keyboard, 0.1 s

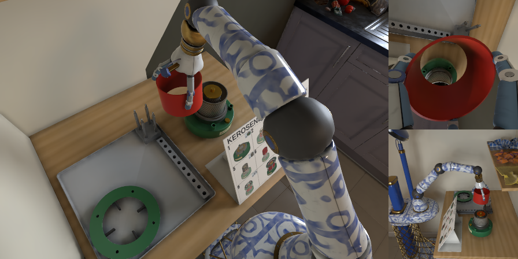R -18 500 487, -19 98 7, -32 -13 94, 142, tips 0 -81 145, 73 40 145, -65 37 148. Base. Camera 1636, 4 84 54, 100 -5 0

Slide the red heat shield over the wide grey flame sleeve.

> d20 r3 w14 x14
